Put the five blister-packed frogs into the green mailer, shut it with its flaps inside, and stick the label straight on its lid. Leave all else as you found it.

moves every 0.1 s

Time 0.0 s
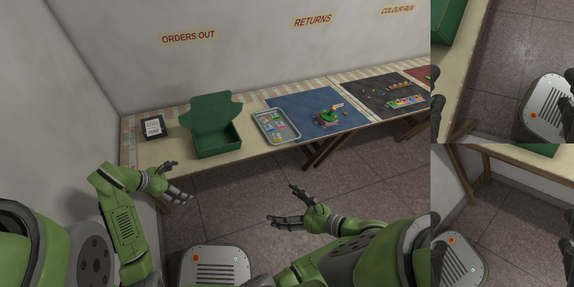C554 R561651296445566552567498574126t518426647i518574647m482574647r482426647e525620234 L466647315551580532549504413126t518574647i518426647m482426647r482574647e456638234

hold
B504499503
B515497512
B529493523
B542491533
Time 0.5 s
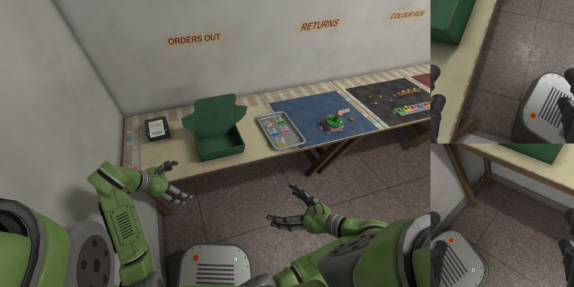C553 R561651297445565552567497574126t518426647i518574647m482574647r482426647e526621237 L467646316551579533549505413126t518574647i518426647m482426647r482574647e457639237

B551489539
R502502506 B555489541
B553489540
B545491535
B533493527
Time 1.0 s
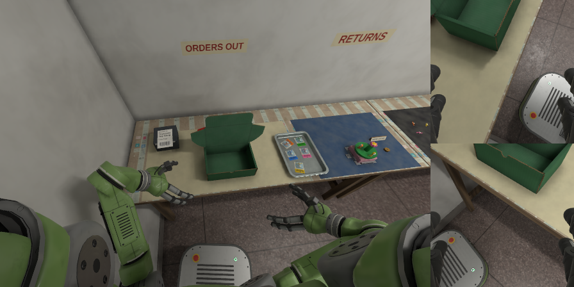C554 R561652295445566551567498574126t518426647i518574647m482574647r482426647e524620229 L466647314551580532549503413126t518574647i518426647m482426647r482574647e455638230

B519496516
hold
L499498495
hold
hold
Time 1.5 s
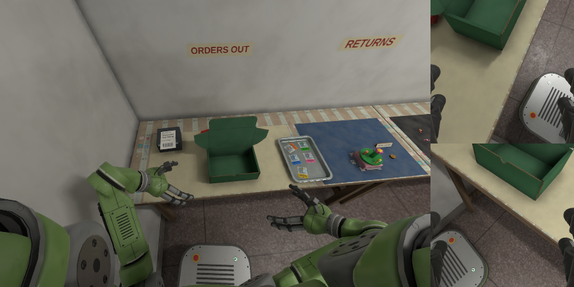C554 R561651297445566552567497574126t518426647i518574647m482574647r482426647e525620235 L466647315551580533549504413126t518574647i518426647m482426647r482574647e457638234

hold
hold
hold
hold
hold
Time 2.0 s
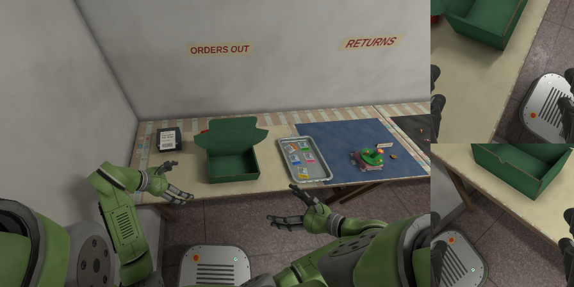C554 R561651296445566552567498574126t518426647i518574647m482574647r482426647e525620234 L466647315551580532549504413126t518574647i518426647m482426647r482574647e456638233

R506500509499502499500t500502500i500498500m500498500r500502500
R514502522497504499500t500508500i500492500m500492500r500508500
R522503534495506499500t500512500i500488500m500488500r500512500
R526503541494508498500t500511500i500489500m500489500r500511500
R529503545494510497500t500508500i500490500m500490500r500511500
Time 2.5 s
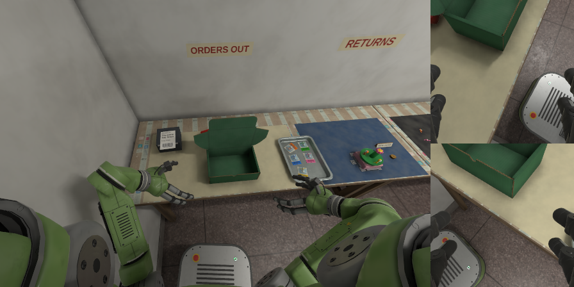C554 R570653311451571551573501568106t518439647i518561647m482561647r482439647e537627236 L466647315551580532549504413126t518574647i518426647m482426647r482574647e456638234

R529503546495510497500t500506500i500489500m500489500r500511500
R529503545495510498500t500505500i500489500m500489500r500511500
R528503545495510497500t500505500i500489500m500490500r500511500
R528503545495511497500t500507500i500489500m500489500r500511500e531505530
R528503545495511497500t500508500i500489500m500489500r500511500
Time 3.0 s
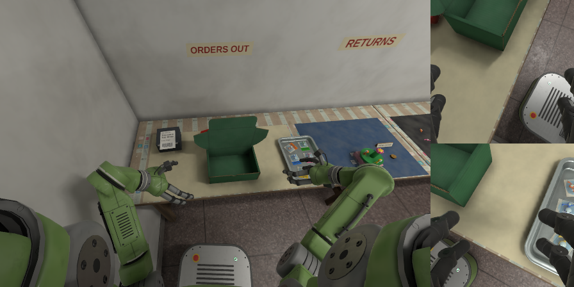C554 R585654335463578551584504554081t518448647i518545647m482545647r482455647e555630249 L466646315551580532549504413126t518574647i518426647m482426647r482574647e456638234

R529503545495511497500t500509500i500489500m500489500r500511500
R529503545496510497500t500509500i500488500m500489500r500512500
R528503545496510497500t500509500i500489500m500489500r500510500
R528503545496511497500t500508500i500495500m500495500r500505500
R528503545496511497500t500510500i500496500m500495500r500504500
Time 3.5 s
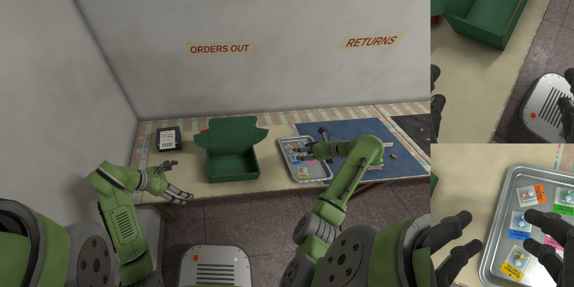C554 R599656359475583549592505538054t518462647i518531647m482532647r482468647e569627268 L466646315551580532549504413126t518574647i518426647m482426647r482574647e456638234

R528503544497511497500t500502499i500496499m500496499r500504499
R528503544497511496500t500504499i500490498m500490498r500510498
R528503544497511496500t500504500i500499500m500499500r500501500
R528503544497511496500t500503500i500498500m500498500r500502500
R527503542497511497500t500507499i500495499m500495499r500505499
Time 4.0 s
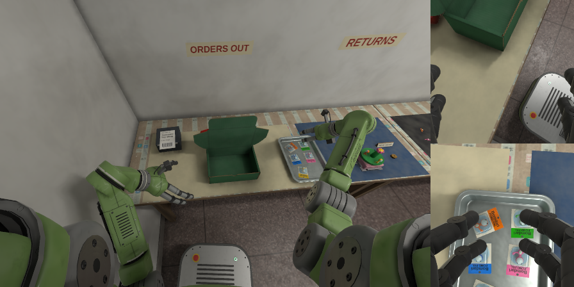C554 R613658381487587547597503523042t518468647i518526646m482527646r482474646e579618287 L466646314551580532549504413126t518574647i518426647m482426647r482574647e456638233

R522502534498509497500t500502500i500503500m500503500r500497500
R516501525499507497500
R508500512
R502499503
hold
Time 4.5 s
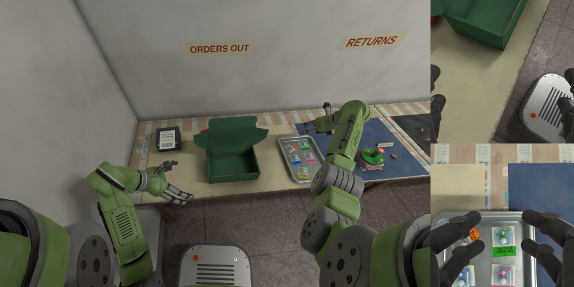C554 R620659392494589546599500513043t518470647i518529646m482529646r482471646e583610297 L466646314551580532549504413126t518574647i518426647m482426647r482574647e456638233

hold
hold
hold
hold
hold
R499499498
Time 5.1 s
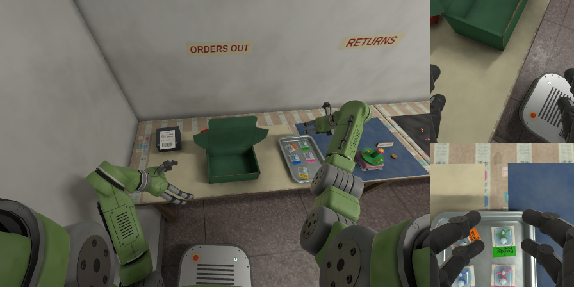C554 R620659392494588546599500513043t518470647i518529646m482529646r482471646e583610297 L466646314551580532549504413126t518574647i518426647m482426647r482574647e456638233

hold
hold
hold
R499508499
R499518500500499500500
R499528500
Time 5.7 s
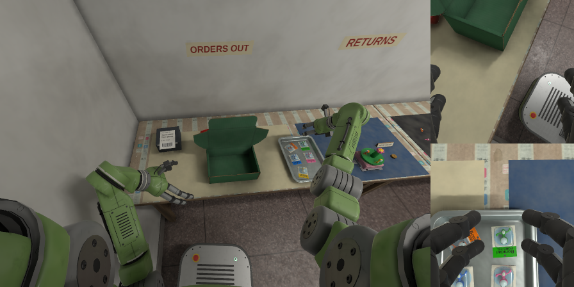C554 R620663392494589546599500514043t518470647i518529646m482529646r482471646e583611297 L466646314551580532549504413126t518574647i518426647m482426647r482574647e456638233

R500531500501498500500
R500534499500498500500
R500532500500498500500t500503500i500498500m500498500r500502500
R500526500t500508500i500492500m500492500r500508500
R499519499t500504500i500498500m500498500r500502500
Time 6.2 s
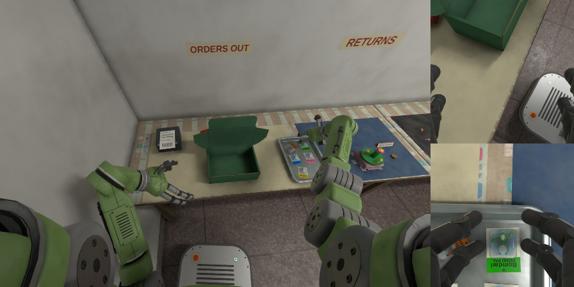C554 R620679392492589546599501517041t518472647i518528646m482529646r482472646e585612299 L466646314551580532549504413126t518574647i518426647m482426647r482574647e456638233

R499509499t500504499i500493499m500493499r500507499
Rt500507498i500489497m500488497r500511497
Rt500509497i500486496m500486496r500514496
R499496499
R499484499m500487496
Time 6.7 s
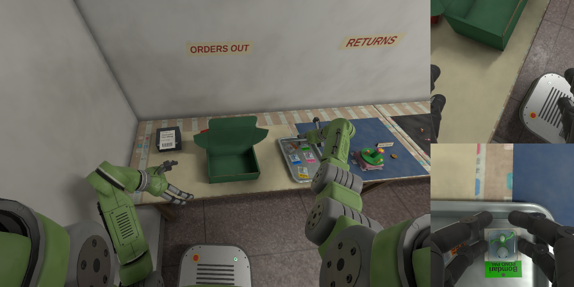C554 R620682392492589546599500517013t518484644i518513643m482524646r482476646e585612299 L466646314551580532549504413126t518574647i518426647m482426647r482574647e456638233

R499471499t500501500i500498500r500513496
R499466499
R499469499
R499480499
hold
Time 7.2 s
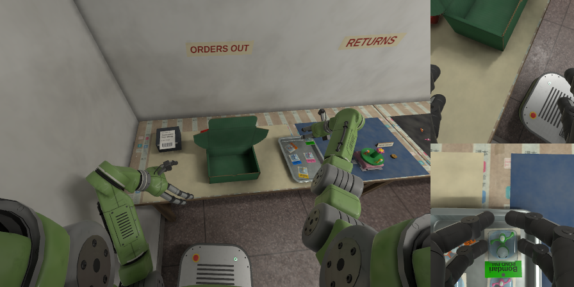C554 R620669392492588546599500516010t518485644i518511643m482524646r482476646e584611298 L466646314551580532549504413126t518574647i518426647m482426647r482574647e456638233

hold
hold
R500498499
hold
hold
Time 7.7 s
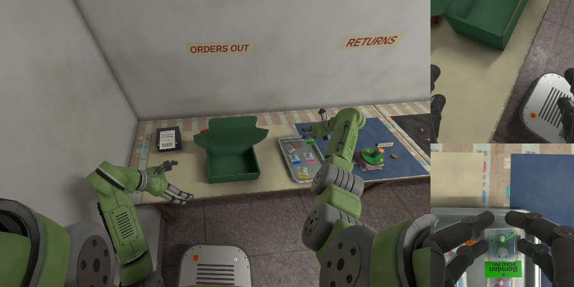C554 R620669392492589546599500517010t518485644i518511643m482524646r482476646e584611298 L466646314551580532549504413126t518574647i518426647m482426647r482574647e456638233

hold
R487495492e491513491 Le500499501
R475490484e482522482
R463486475
R456482471
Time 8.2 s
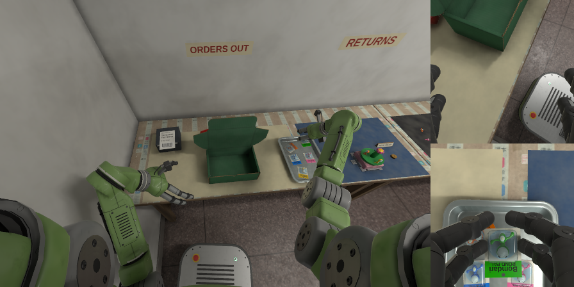C554 R609665385493588546599500516010t518485644i518511643m482524646r482476646e578618291 L466646314551580532549504413126t518574647i518426647m482426647r482574647e456638233

R452482468
R451481468499501500500
R452482469
R452482469
R452483470499500501500
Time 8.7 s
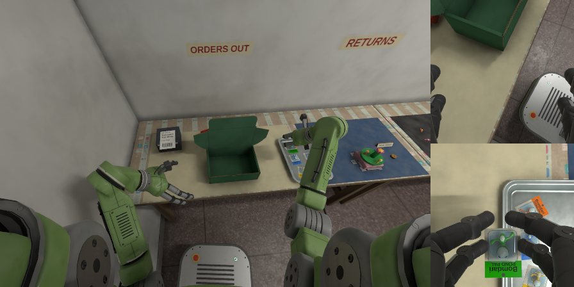C554 R588656371494588546599499515010t518485644i518511643m482524646r482476646e563626275 L466646314551580532549504413126t518574647i518426647m482426647r482574647e456638233

R450484471e479508473 Le500499500
R448488475499501501500
R445492480
R443497488
R442502494
